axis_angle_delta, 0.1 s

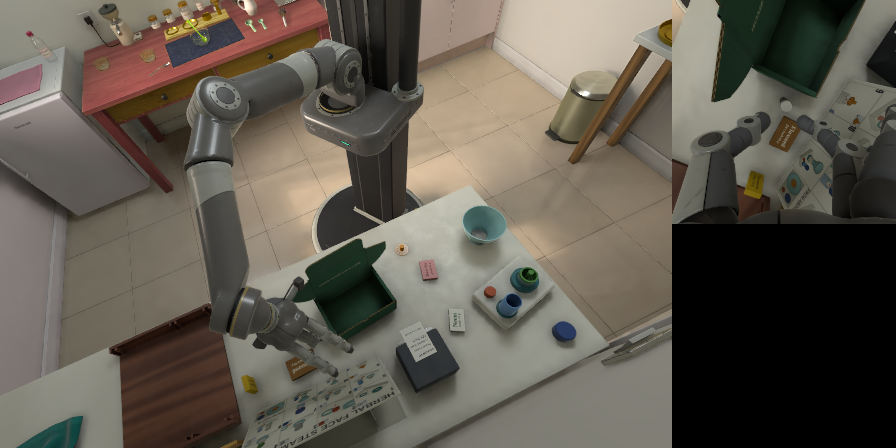R 630 282 132, -23 7 -97, 4 100 7, 35, tips 0 -30 176, 30 125 157, 0 27 178, -30 125 157. Base. Camera 686 582 951, -35 -42 -84, -60 79 -15

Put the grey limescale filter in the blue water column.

position: -1.0 0.7 -1.7; rotation: 0.04 -0.19 0.98 5.1; gripper: 3.4; thumb: 0.0 0.0 -0.1; middle: 0.0 0.0 0.0; ring: 0.0 0.0 0.0
